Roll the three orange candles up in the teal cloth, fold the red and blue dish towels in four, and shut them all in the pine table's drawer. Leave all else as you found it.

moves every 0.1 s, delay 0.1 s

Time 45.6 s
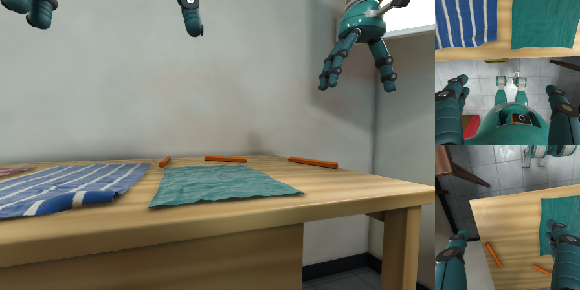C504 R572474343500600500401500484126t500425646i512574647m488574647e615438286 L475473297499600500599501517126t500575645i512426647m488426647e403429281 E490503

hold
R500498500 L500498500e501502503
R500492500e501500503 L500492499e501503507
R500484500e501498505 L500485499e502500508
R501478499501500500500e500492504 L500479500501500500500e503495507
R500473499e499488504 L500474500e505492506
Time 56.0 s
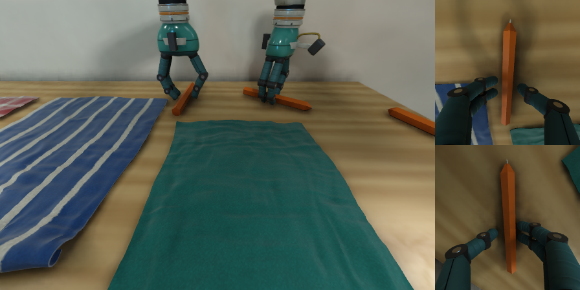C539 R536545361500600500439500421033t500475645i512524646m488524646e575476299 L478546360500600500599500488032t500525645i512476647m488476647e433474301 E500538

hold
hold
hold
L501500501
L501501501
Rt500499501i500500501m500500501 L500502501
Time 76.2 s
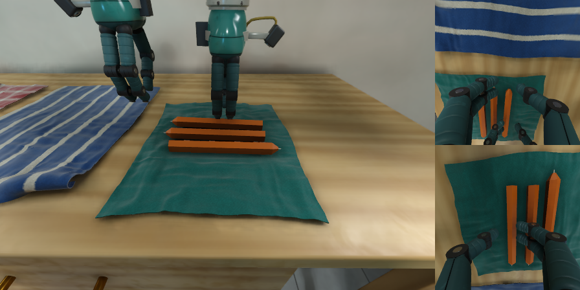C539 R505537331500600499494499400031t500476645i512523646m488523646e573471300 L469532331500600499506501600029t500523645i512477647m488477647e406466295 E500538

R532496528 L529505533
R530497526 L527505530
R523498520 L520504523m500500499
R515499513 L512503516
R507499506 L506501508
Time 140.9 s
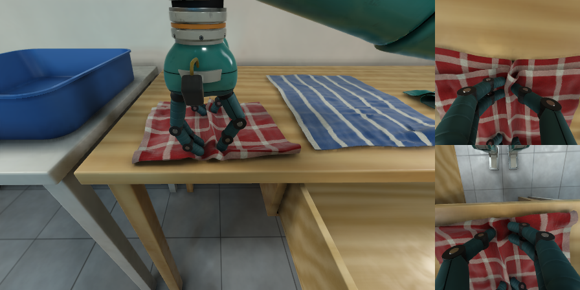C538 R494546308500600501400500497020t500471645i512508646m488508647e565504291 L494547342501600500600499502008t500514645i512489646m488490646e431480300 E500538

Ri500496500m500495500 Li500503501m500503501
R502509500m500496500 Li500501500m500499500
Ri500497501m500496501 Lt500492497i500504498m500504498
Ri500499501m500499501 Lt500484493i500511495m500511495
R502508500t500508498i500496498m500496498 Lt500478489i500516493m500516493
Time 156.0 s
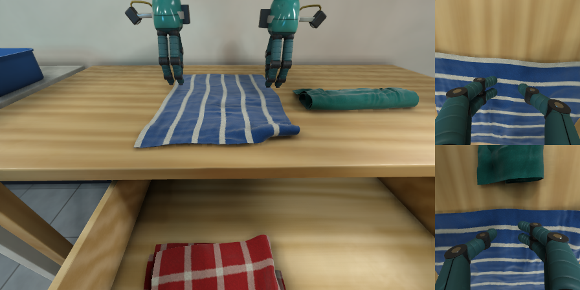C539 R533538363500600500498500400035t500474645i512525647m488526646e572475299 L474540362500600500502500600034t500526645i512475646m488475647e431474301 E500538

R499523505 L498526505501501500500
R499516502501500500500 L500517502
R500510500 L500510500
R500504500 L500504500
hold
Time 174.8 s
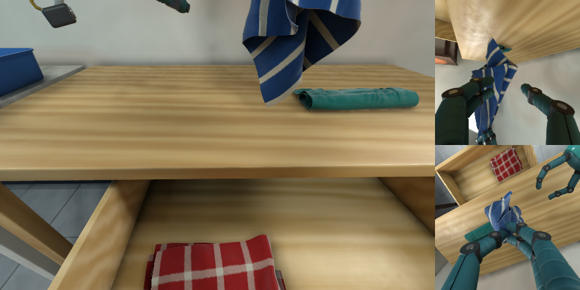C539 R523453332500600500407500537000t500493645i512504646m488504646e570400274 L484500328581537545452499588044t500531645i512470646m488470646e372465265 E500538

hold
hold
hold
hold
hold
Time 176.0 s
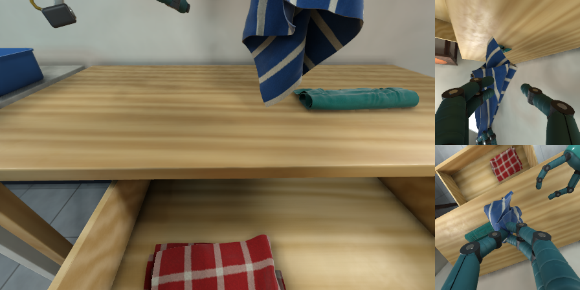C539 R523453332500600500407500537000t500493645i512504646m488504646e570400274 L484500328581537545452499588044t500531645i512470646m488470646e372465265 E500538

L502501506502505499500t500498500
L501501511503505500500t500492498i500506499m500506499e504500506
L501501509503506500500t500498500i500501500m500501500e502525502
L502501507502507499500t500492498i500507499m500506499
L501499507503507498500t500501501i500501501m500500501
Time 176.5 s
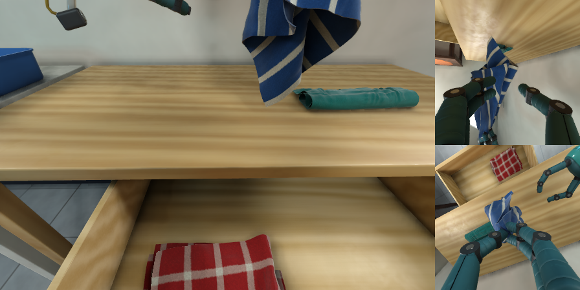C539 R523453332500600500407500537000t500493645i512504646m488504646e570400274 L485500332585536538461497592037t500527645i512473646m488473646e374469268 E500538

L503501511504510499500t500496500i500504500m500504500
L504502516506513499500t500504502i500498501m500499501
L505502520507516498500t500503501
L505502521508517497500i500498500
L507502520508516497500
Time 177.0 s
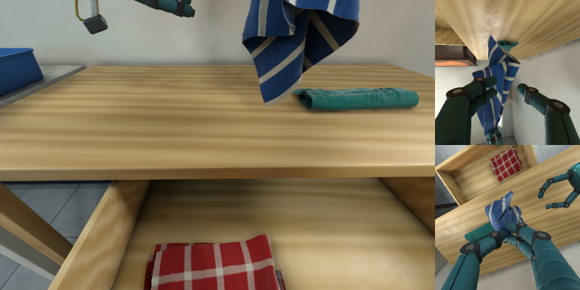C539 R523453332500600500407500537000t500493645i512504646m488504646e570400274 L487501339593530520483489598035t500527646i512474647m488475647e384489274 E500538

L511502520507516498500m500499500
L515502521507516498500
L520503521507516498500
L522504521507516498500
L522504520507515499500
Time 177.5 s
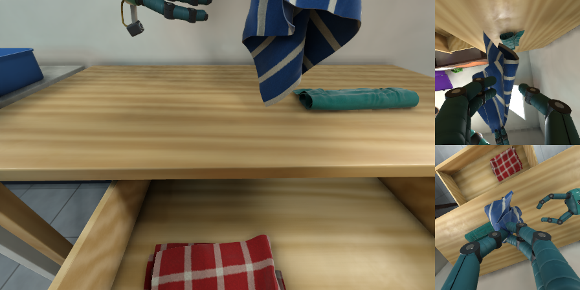C539 R523453332500600500407500537000t500493645i512504646m488504646e570400274 L495502350597524493512476596037t500527646i512473646m488474647e407493289 E500538

L518504516506512499500
L513503511504508499500
L506502506502504500500
L502501503
hold
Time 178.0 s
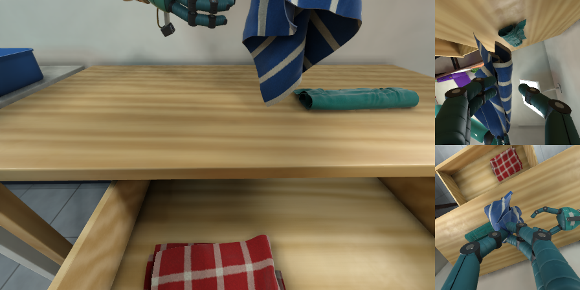C539 R523453332500600500407500537000t500493645i512504646m488504646e570400274 L502503355595523479528469591037t500527646i512473646m488474647e424488296 E500538

hold
hold
hold
L505501498
L511502496
L517504493
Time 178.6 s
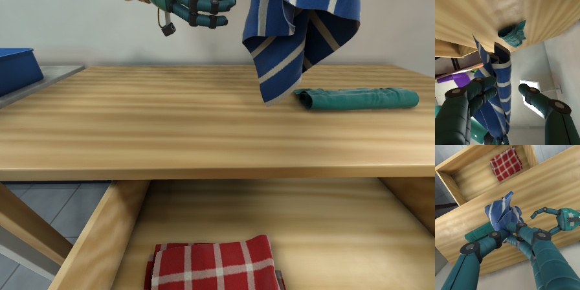C539 R523453332500600500407500537000t500493645i512504646m488504646e570400274 L503504355595524479528469591037t500527646i512473646m488474647e424488296 E500538

L521506492
L520506494
L517504496
R500500500 L515503497
L513502498
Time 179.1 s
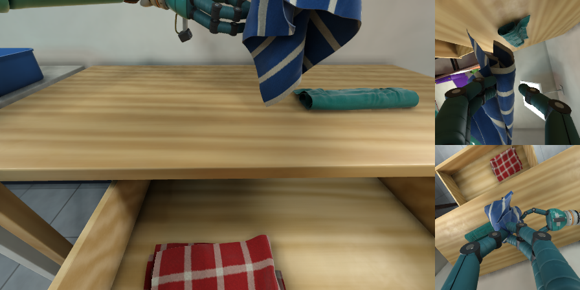C539 R523453332500600500407500537000t500493645i512504646m488504646e570400274 L513506352595523479528469591037t500527646i512473646m488474647e427491296 E500538

L510502498
L507502499
L504501500
hold
hold
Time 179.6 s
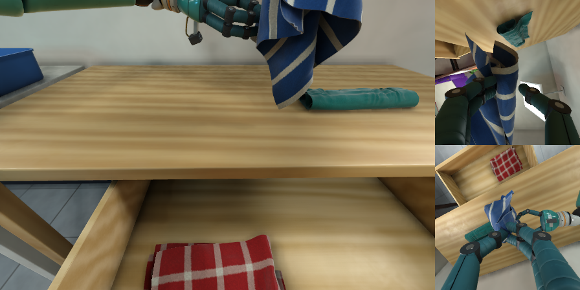C539 R523453332500600500407500537000t500493645i512504646m488504646e570400274 L518507351595524479528469591037t500527646i512473646m488474647e430492296 E500538

hold
hold
hold
L501500501
L503499501
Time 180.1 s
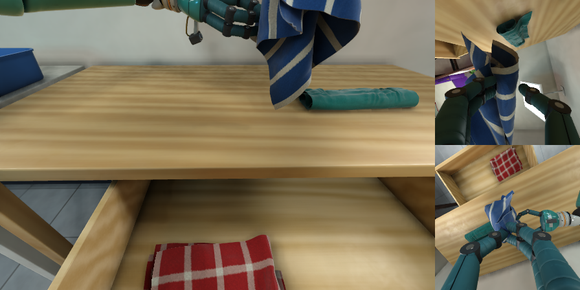C539 R523453332500600500407500537000t500493645i512504646m488504646e570400274 L518507351595524479528469591037t500527646i512473646m488474647e430491296 E500538

L505499502
L506500503499500500500
L507500502
L507500500
L506500500
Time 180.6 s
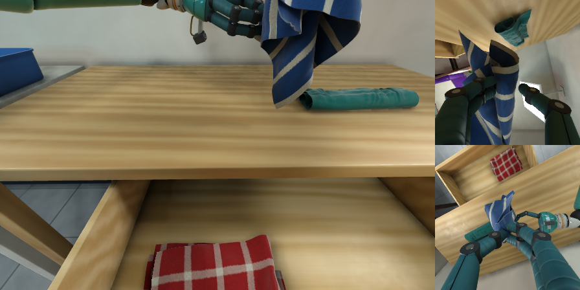C539 R523453332500600500407500537000t500493645i512504646m488504646e570400274 L521507352595523479528470591037t500527646i512473646m488474647e433490297 E500538

L504500500
L502500500
hold
hold
hold
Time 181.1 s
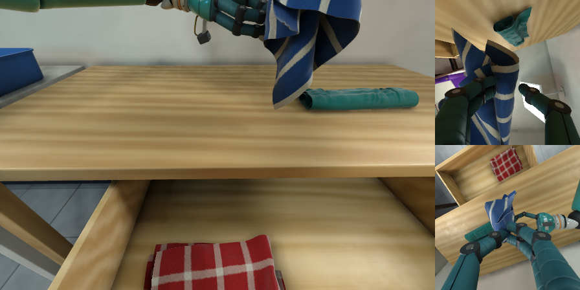C539 R523453332500600500407500537000t500493645i512504646m488504646e570400274 L523507352595523479528469591037t500527646i512473646m488474647e434490297 E500538

hold
hold
L501500499t500508500i500492500m500492500
L502500499t500509500
L503501499t500507500i500493500m500493500
L504501498
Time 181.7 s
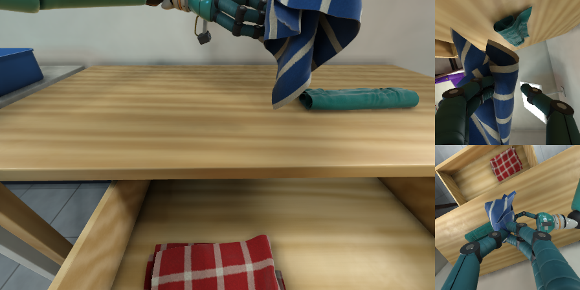C539 R523453332500600500407500537000t500493645i512504646m488504646e570400274 L523507352595523479528470591048t500533646i512468646m488468647e434490297 E500538

L504500498
L504500498501500499500
L504500498
hold
L501500500
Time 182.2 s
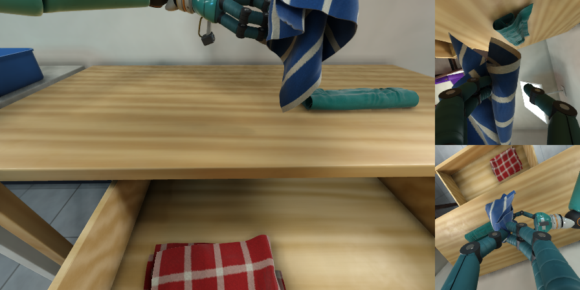C539 R523453332500600500407500537000t500493645i512504646m488504646e570400274 L525507351595523479528468591053t500536646i512465646m488465647e435491297 E500538

hold
hold
hold
hold
hold
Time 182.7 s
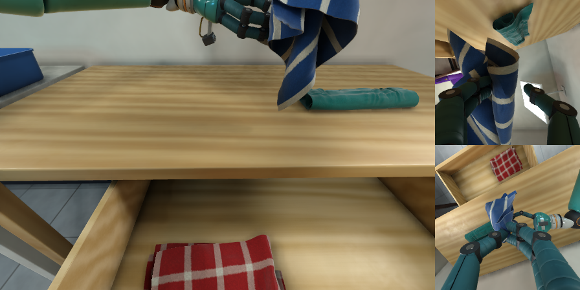C539 R523453332500600500407500537000t500493645i512504646m488504646e570400274 L525507351595523479528469591053t500536646i512465646m488465647e435491297 E500538

L501500499t500497500i500502500m500503500
Lt500495500i500505500m500505500
L501501499500500501500t500495500m500505500
L501501499t500495500i500505500m500505500
L501500499t500495500i500505500m500505500
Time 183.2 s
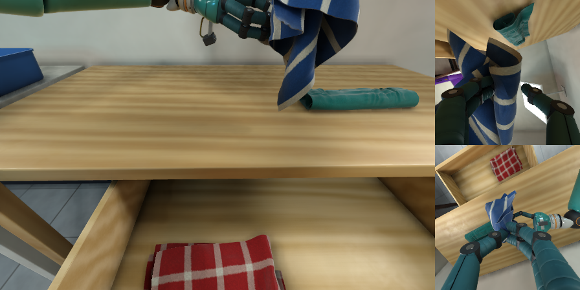C539 R523453332500600500407500537000t500493645i512504646m488504646e570400274 L526508350595523479528469591044t500531646i512470646m488470647e435491297 E500538

L501501499t500494500i500505500m500505500
L501501498t500494500i500505500m500505500
L502501498t500494500i500505500m500505500
Lt500494500i500505500m500505500
L501501498t500494500i500505500m500505500
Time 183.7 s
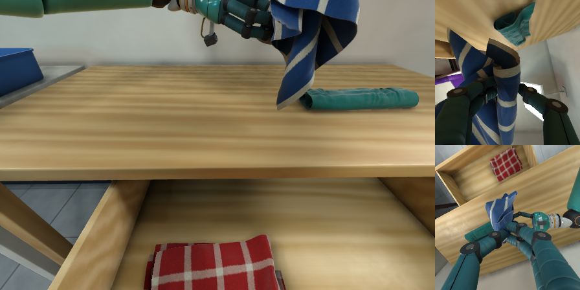C539 R523453332500600500407500537000t500493645i512504646m488504646e570400274 L527508350595523479528469591027t500522646i512477646m488478647e435492297 E500538

L501500498t500494500i500505500m500505500
L501500499t500494500i500505500m500505500
Lt500494500i500505500m500505500
Lt500494500i500505500m500505500
Lt500494500i500505500m500505500
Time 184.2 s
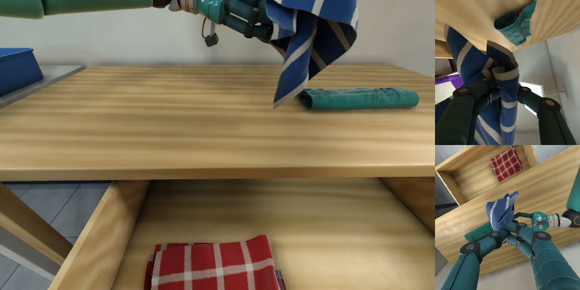C539 R523453332500600500407500537000t500493645i512504646m488504646e570400274 L527508349595524479528469591012t500513646i512484646m488484647e434492296 E500538

Lt500494500i500505500m500505500
Lt500494500i500505500m500506500
Lt500494500i500505500m500506500
Lt500494500i500505500m500506500
Li500505500m500507499
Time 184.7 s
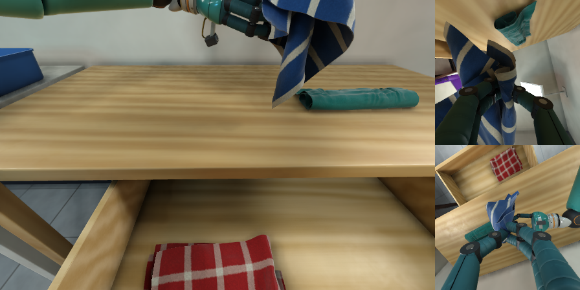C539 R523453332500600500407500537000t500493645i512504646m488504646e570400274 L527508349595523479528469591000t500506646i512490647m488490648e434492296 E500538

Lt500497499i500506500m500508499
Li500507499m500509498
Lt500497498i500508499m500504498
Lt500490496i500506497m500508497
Lt500482492i500511495m500513494
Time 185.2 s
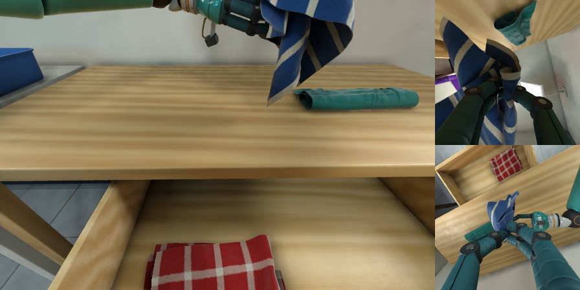C539 R523453332500600500407500537000t500493645i512504646m488504646e570400274 L527508349595523479528469591000t500507648i512494648m488493648e434492296 E500538

Lt500476487i500516491m500518491
Lt500476486i500517491m500519490
hold
hold
Lt500477487
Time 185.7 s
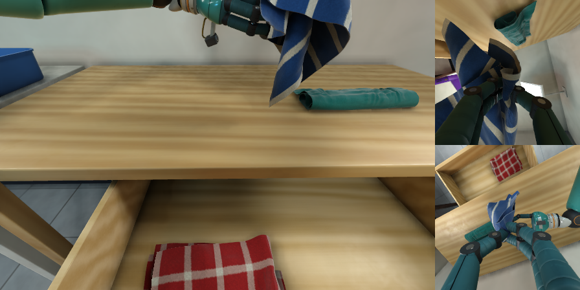C539 R523453332500600500407500537000t500493645i512504646m488504646e570400274 L527508349595523479528469591000t500505647i512494647m488493648e434492296 E500538

hold
hold
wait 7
R501500501500498500500i500486493 L497500500500500502500
R502500502500495500500t500517491 L494499501500499504500i500516492m500519491
R503499503500491500500 L490497502499498506500t500478488m500518491
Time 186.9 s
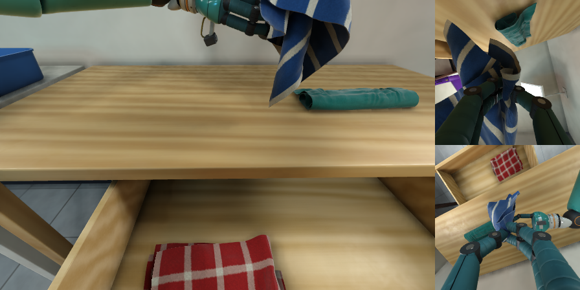C539 R524453332500600500406500534000t500493645i512504646m488504646e570401275 L526508349594526479528469591000t500505647i512494647m488493648e433491297 E500538

R504499504500488500500i500487493m500489494 L486496503499498508500
R506500505500485500500 L482494503500497510500i500515492
R507501507500483500500i500487494 L480493503500496512500
R507500507500482500500m500489495 L479493503499496513500
R507501507500482500500t500516492 L479493504499496513500t500479488
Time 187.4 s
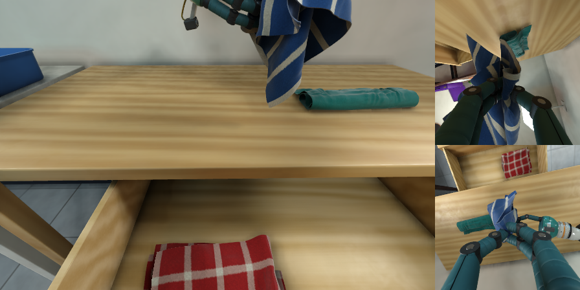C539 R527453335500600500400500506000t500493645i512504646m488504646e572403277 L516505351589544485528476593000t500505647i512494647m488493648e423484297 E500538

R506503507500482500500 L480492503499496513500
R505503508500482500500 L480492503500496513500i500515493
R505504508500482500500 L480493503500496513500
R505506507500482500500 L481493503499497512500
R505507507500482501500 L481492502499496512500
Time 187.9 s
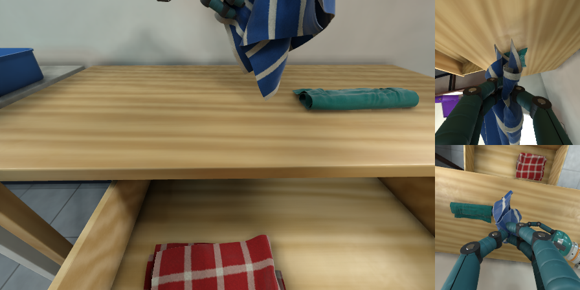C539 R530455339500600500404500472000t500494645i512504646m488504646e574407280 L504502353577564491526483595000t500505647i512494647m488493648e417473298 E500538

R505507508500482501500 L482492502499496513500
R504509508500482500500 L482491502500496513500
R503510509500482500500 L483492503500496513500
R502511509500482500500 L483492502499496513500
R502512509501482500500 L484493502499496513500
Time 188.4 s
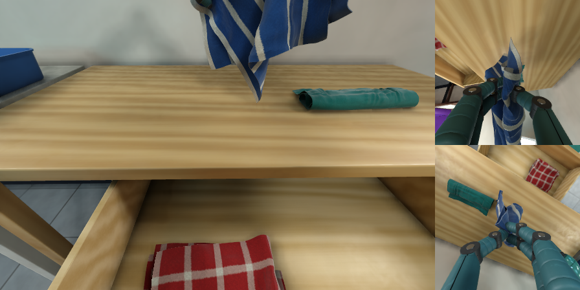C539 R532460343500600499417500445000t500494645i512504646m488504646e574411283 L495498355562579495522489597000t500505647i512494647m488493648e414464298 E500538

R502513509501482500500 L484493502499496513500
R502513508500482500500 L485492502499496513500
R501515509500482500500 L485492502500496513500
R500516509500482501500 L486493501500496513500
R499517509500482500500e497509506 L487493501499496513500
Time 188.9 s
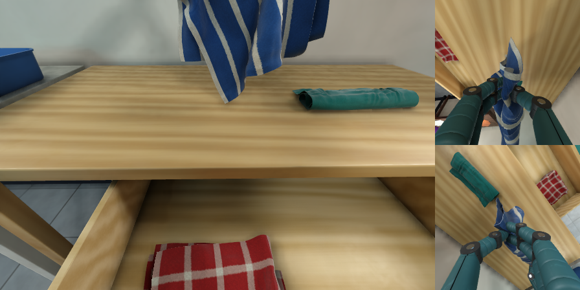C539 R533468349500600500443500418000t500494645i512503646m488505646e574417287 L485494356539592499515495599000t500505647i512494647m488493648e417452298 E500538

R499517509500482500500e495508506 L488493501499496513500
R498518509500482500500 L488494501500496513500
R498519510500481500500 L489494501500496513500
R497519510501481501500 L490493501499496512500
R497519509501482501500 L490494501499496512500
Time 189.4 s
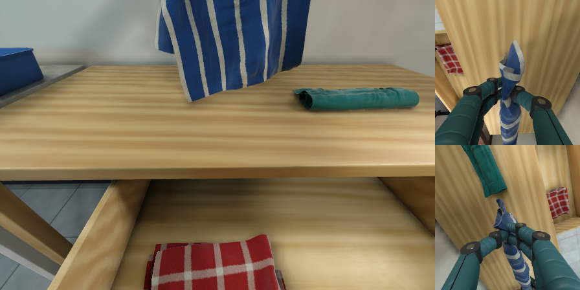C539 R532477354500600500471500404000t500494645i512503646m488505646e572422290 L479490357518598500509498600000t500505647i512494647m488493648e421446299 E500538

R497518508500484500500 L492494501500497511500
R497516507500487500500 L493495501500497510500
R498511506500491500500 L494497501499498507500
R499507503500494500500 L497498501500499505500
R499503501
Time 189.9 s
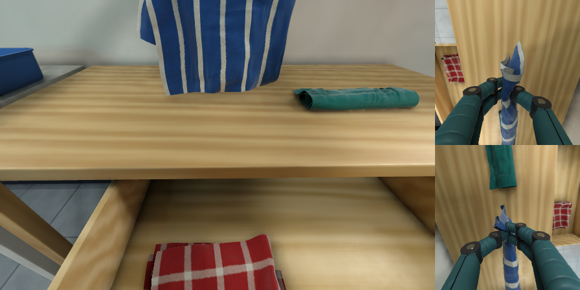C539 R530485357500600500495500400000t500494645i512503646m488505646e570428294 L474488357501600499504500600000t500505647i512494647m488493648e428442299 E500538

R500501500500499500500
hold
R500500500
hold
hold
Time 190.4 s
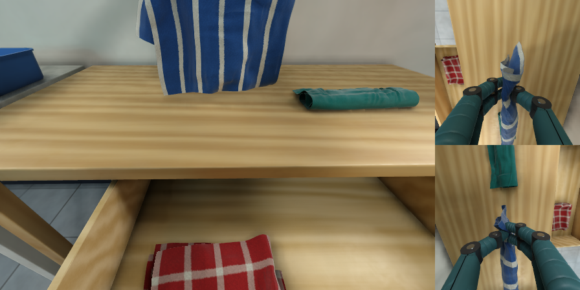C539 R530485358500600500497500400000t500494645i512503646m488505646e570429294 L474488357500600500504500600000t500505647i512494647m488493648e429441299 E500538

hold
hold
hold
hold
hold
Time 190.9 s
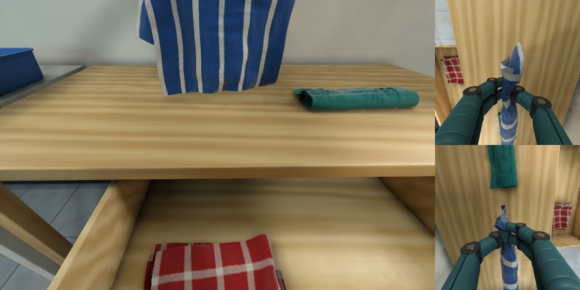C539 R530485358500600500497500400000t500494645i512503646m488505646e570429294 L474488357500600500504500600000t500505647i512494647m488493648e429441299 E500538

hold
hold
hold
hold
hold
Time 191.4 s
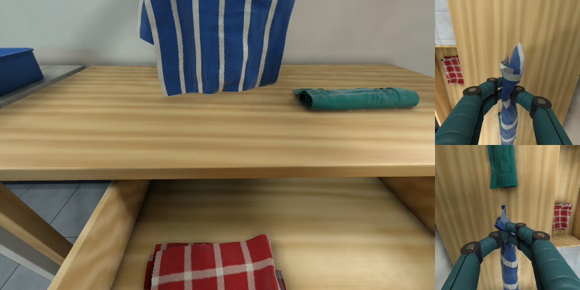C539 R530485358500600500497500400000t500494645i512503646m488505646e570429294 L474488357500600500504500600000t500505647i512494647m488493648e428441299 E500538

hold
hold
hold
R500504500 L499504500
R500509500 L499509499500499500500
R500516497501500500500 L500515497
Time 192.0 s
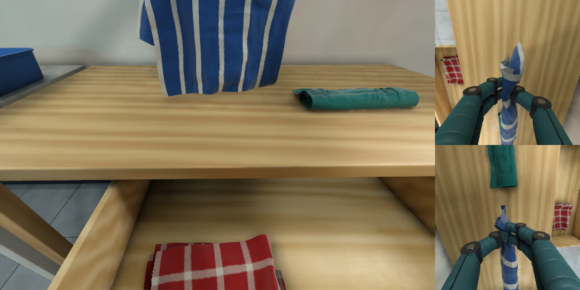C539 R530487358500600500497500400000t500494645i512503646m488505646e570429294 L474489357500600500503500600000t500505647i512494647m488493648e428442299 E500538

R500520493502500500500 L500520494501499500500
R500523487503500500500 L500524487503499500500
R499524481504500500500 L499525481504500500500
R499525475505500500500 L499526475504500499500
R499526471505500500500 L499526471504500499500
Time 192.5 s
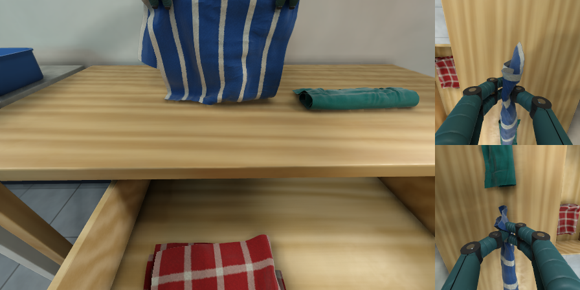C539 R530498351500600505497505400000t500494645i512503646m488505646e577429293 L474501351500600505503495600000t500505647i512494647m488493648e420446298 E500538

R499527468504500500500e516493491 L499527467505500500500
R499527466504499500500e515495492 L499528466505500500500
R499528466504499500500e514497493 L499528465504500500500
R499528466504500500500e510498495 L499527466504500500500
R499528466504500500500e506497496 L499528466504500500500
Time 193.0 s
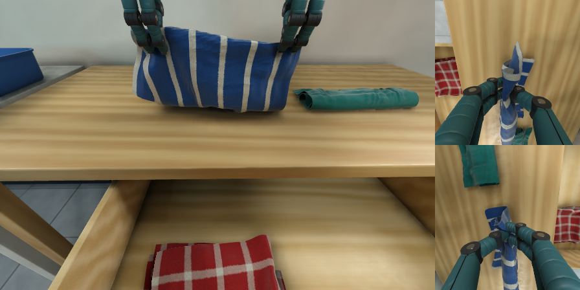C539 R529515332501599515497515401000t500494645i512503646m488505646e587427288 L473517331500599515503485599000t500505647i512494647m488493648e404452293 E500538

R499528465504500500500e503501499 L499529465504500500500
R499527466505500500500e501503501 L499528465504500500500
R500526467505500500500e497504503 L499527466505500500500
R500527468503500500500e495506505 L499528468504500500500
R499525471503500500500 L500525471503500500500e499514501
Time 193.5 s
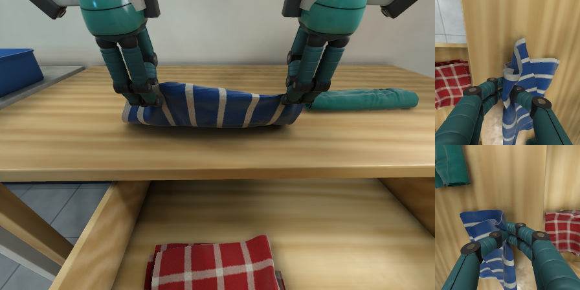C539 R529529316501597523497523403000t500494645i512503646m488505646e587428288 L473531314501597523503477597000t500505647i512494647m488493648e400457291 E500538

R500522476 L499523477e500513501
R499516483501500500500 L500516483501500500500e501510500
R500514489 L500514488e502509501
R500508494 L500508494
R500504497 L500504498
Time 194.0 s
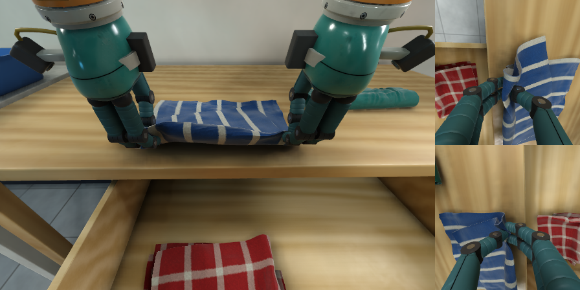C539 R529538307501597526497526403000t500494645i512503646m488505646e584432292 L473540304501597525503475597000t500505647i512494647m488493648e400463292 E500538

hold
hold
hold
L500499500499500500500t500483490i500512494m500514493
L500499500497500500500t500498496i500499498m500501497
L500499500497500500500t500515498i500485499m500486498
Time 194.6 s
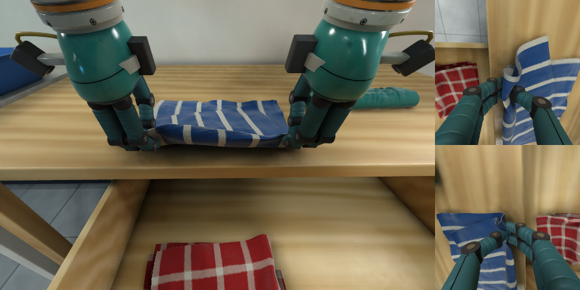C539 R529539306501597526497526403000t500494645i512503646m488505646e584433292 L473541304501597524503476597000t500506647i512494647m488493648e400463292 E500538

L500500500498500500500t500521499i500481500m500481499
L500499500498500500500t500521501i500482501m500482500
L500499500496500500500t500511500i500491500m500490500
L500499500496500500500m500497500
L500499499495500500500i500499500
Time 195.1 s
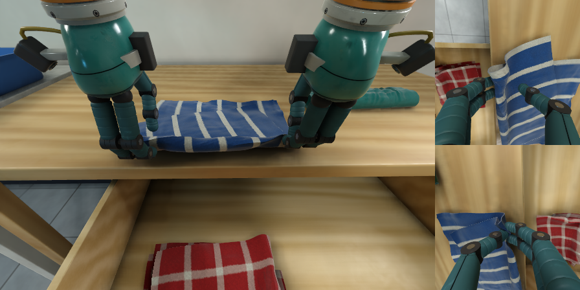C539 R529539306501597526497526403000t500494645i512503646m488505646e584433292 L473540304500598518503482598036t500527645i512474646m488474646e400463292 E500538

L500498497493500500500
L500497497491500500500
L500491497490500500500
L500485499491500500500
L498481504
